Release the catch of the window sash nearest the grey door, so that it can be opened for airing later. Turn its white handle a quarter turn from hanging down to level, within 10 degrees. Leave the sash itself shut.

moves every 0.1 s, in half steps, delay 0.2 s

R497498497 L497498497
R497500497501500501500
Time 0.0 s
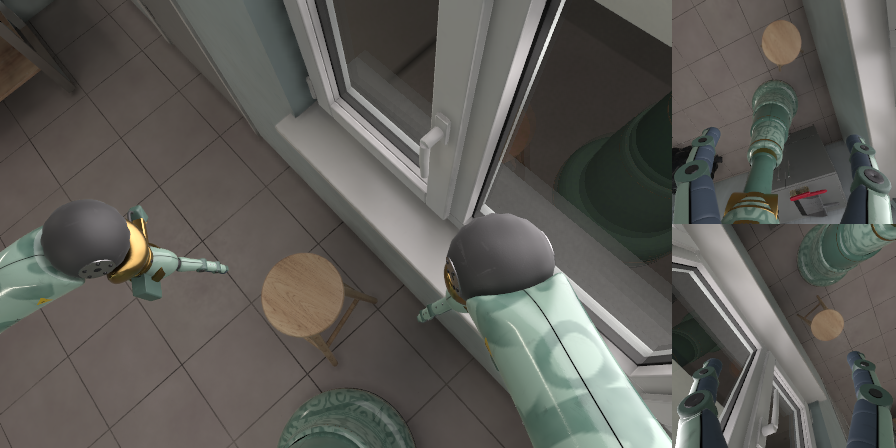C569 R514620270500600500403500476083t500451596i500549597e524556211 L432626281500600500597500524083t500550596i500451597e380590245

R496504504505498506500 L499498496
R491510514512492511500
R483518526519488518500e519522510
R476524537528486526500e525530513
R471526549536486532500e533542513
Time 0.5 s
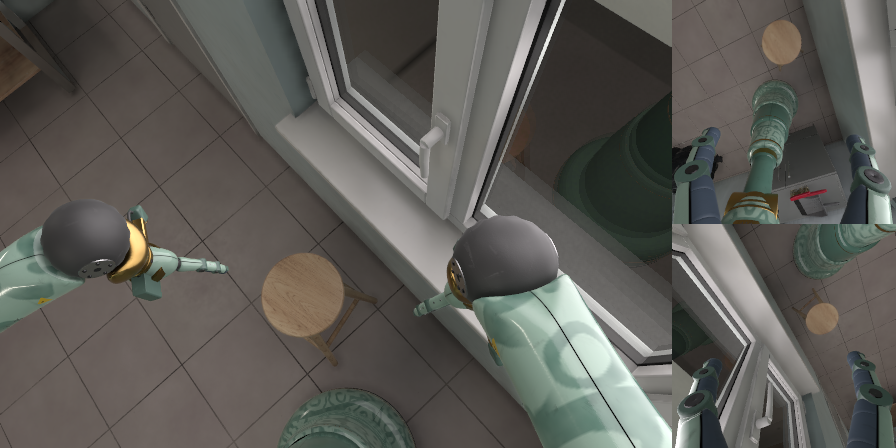C569 R512623274491599509405494470083t500450596i500549597e527559211 L432626281500600500597500524083t500550596i500451597e380590245

R465526557545484535500e539556514
R459524565554486537500e541568517
R457518572560490538500e540576521
R459512574566496535500e535582522
R463506573569504533500e530592524
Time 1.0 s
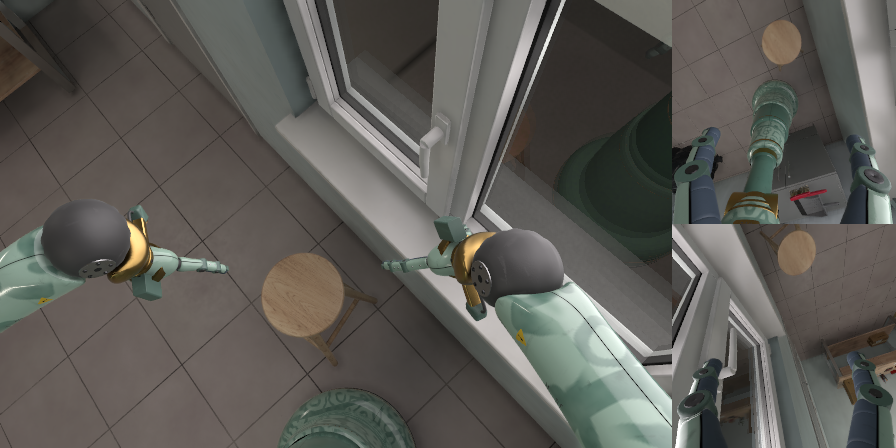C569 R501630295454572551415481450083t500450596i500549597e537575215 L432626281500600500597500524083t500550596i500451597e380590245

R467500572569512530500e524600527
R473498566566522527500e515606532
R481502557562532522500e505608533
R489506547556540518500
R489510536546546513500
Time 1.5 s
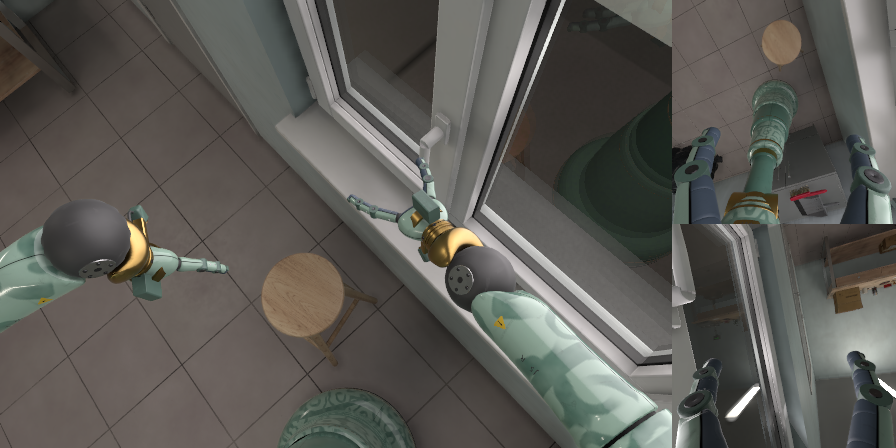C569 R494630315457516589410490459083t500450596i500549597e542602222 L432626281500600500597500524083t500550596i500451597e380590245

R493520525533550511500
R492526515522550507500e465586533
R488528505514548504500
R485530495507546502500
R484532490500542500500
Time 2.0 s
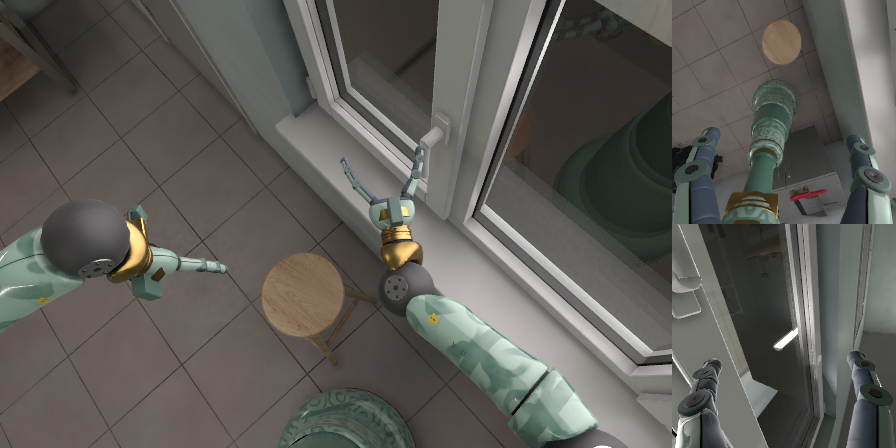C569 R492637320501491600401489500083t500450596i500549597e535627231 L432626281500600500597500524083t500550596i500451597e380590245

R482528486496536498500
R482524486494528500500
R484518485494522500500e472524517
R488512487494516500500
R493506493
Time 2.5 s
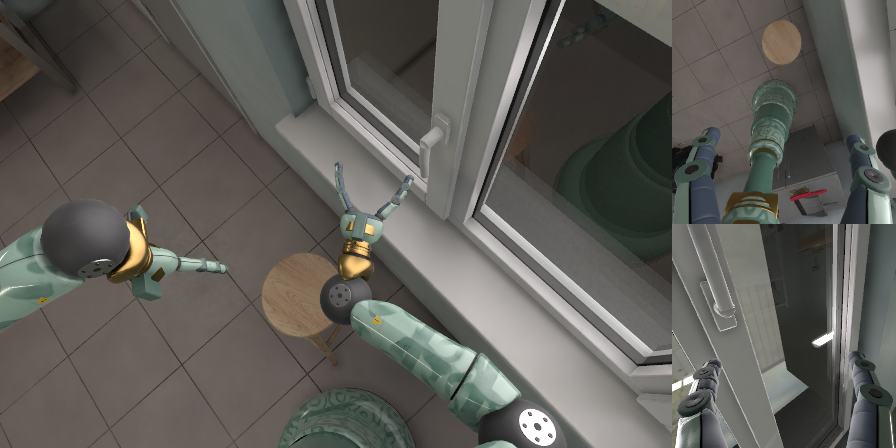C569 R489644318528495596404491528083t500450596i500549597e525639236 L432626281500600500597500524083t500550596i500451597e380590245

R496502496499502499500
hold
R497496497500500500500
hold
R500500500
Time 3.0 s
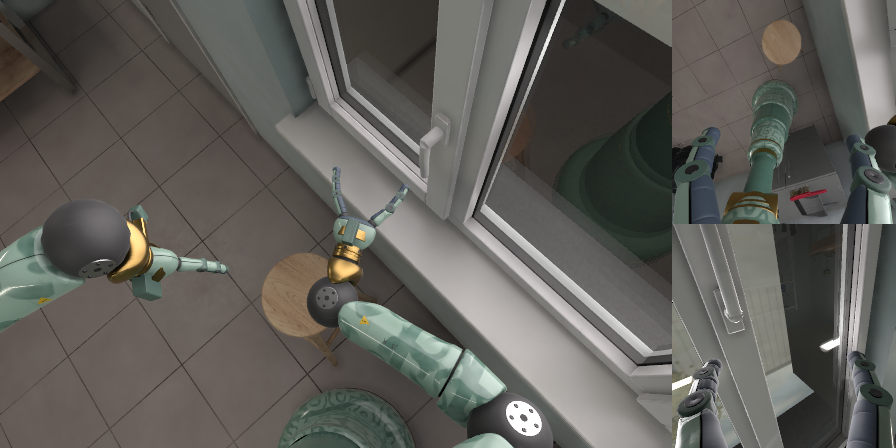C569 R488645317531496595405492531083t500450596i500549597e523641237 L432626281500600500597500524083t500550596i500451597e380590245

R505516506497506503500
R512534516491512505500
R521550530485518508500
R529562539481522509500
R531562542481524509500
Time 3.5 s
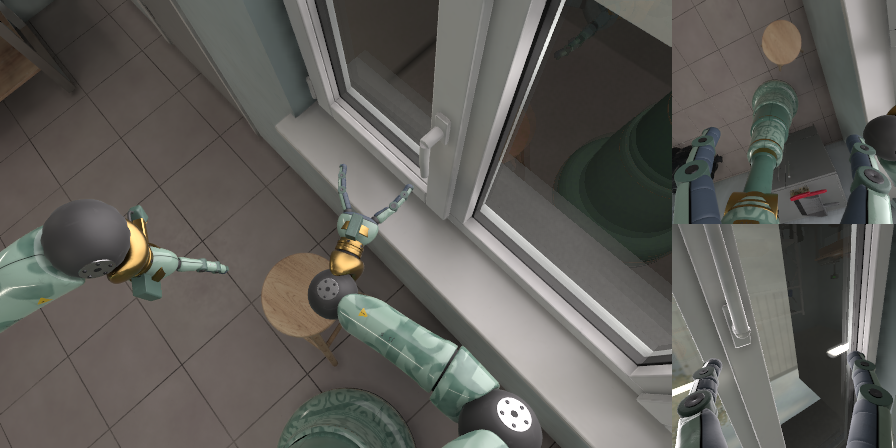C569 R491653322539504592409490540083t500450596i500549597e519644238 L432626281500600500597500524083t500550596i500451597e380590245

R531556542481526509500
R532546539480526510500
R533536537480526510500
R531524532481526512500
R524514524482522510500
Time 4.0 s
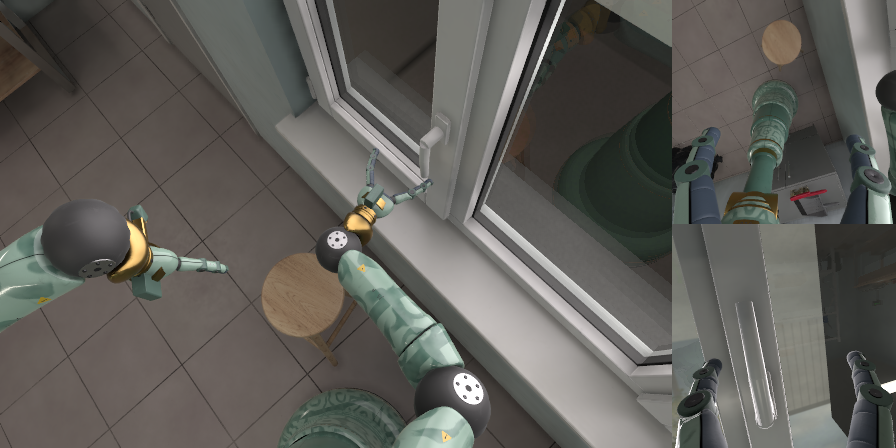C569 R501668334559525577422492562083t500450596i500549597e507647246 L432626281500600500597500524083t500550596i500451597e380590245

R516506515488514505500
R511502509497504503500
R502498509507500505500
R494494511514500509500
R483490517519500515500
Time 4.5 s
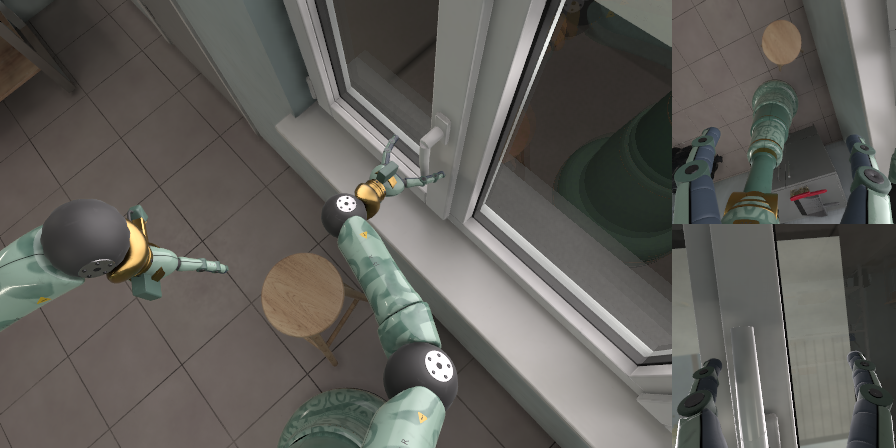C569 R505671339565533569430490571083t500450596i500549597e501645251 L432626281500600500597500524083t500550596i500451597e380590245

R479488521523500520500
R475484523526500523500
R472480525527498524500t500507503
R473478527528498523500t500509504
R475474523527500522500t500511505
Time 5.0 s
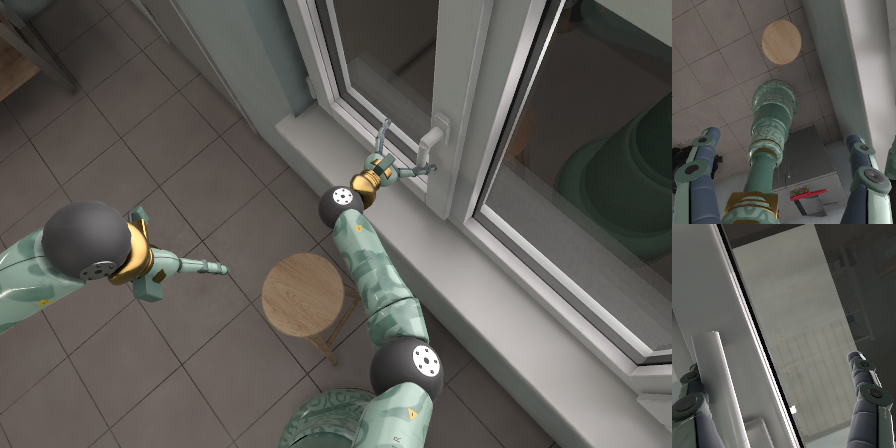C569 R501668345559530575434465566083t500443593i500549597e496644253 L433626280500600500597500524083t500550596i500451597e380590245

R476468521526500523500t500512506
R478466520527500524500t500513506
R481462517528500523500t500513506
R484458515528498523500t500513506
R485456513528498523500t500514506
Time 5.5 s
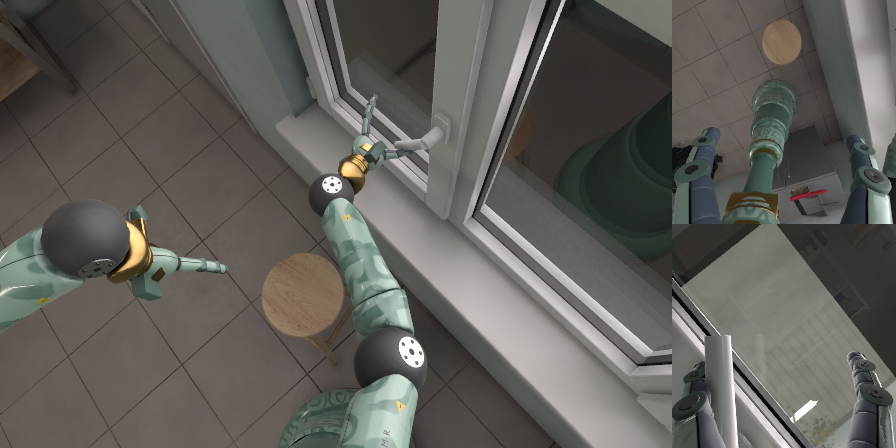C569 R496661351554523581445436554083t500447595i500549597e492643256 L432626281500600500597500524083t500550596i500451597e380590245

R489454512528500523500
R492452509528500523500t500513505
R495452507528500523500t500513504
R500450503530500522500t500513504
R500450500529498520500t500513504e511492504
